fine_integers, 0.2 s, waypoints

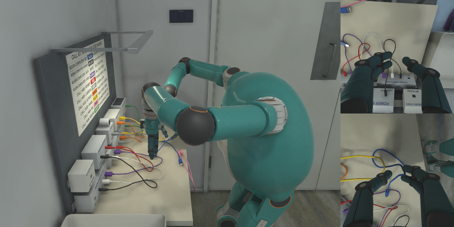R 365 -188 72, 0 0 -100, -95 30 0, 20, tips 0 -20 146, 12 19 147, -12 15 145. L 424 169 183, 3 0 -100, 0 100 0, 21, tips 0 20 145, 12 -19 146, -12 -18 146. Base. Camera 339 1010 682, 2 -93 -38, -100 -2 -1
36490,-18797,7160,18536,-25357,-22,2002,0,-1980,14599,1152,1944,14664,-1152,1519,14533,42428,16926,18278,8,31075,-18,2099,0,1961,14535,1151,-1858,14611,-1152,-1837,14639,0,0,0

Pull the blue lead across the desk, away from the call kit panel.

36390,-19098,7860,18535,-25357,-23,1972,0,-2055,14552,1152,1909,14640,-1152,1719,14633,42428,16927,18272,8,31076,-18,2110,0,1972,14506,1152,-1895,14622,-1152,-1798,14632,-3,0,0
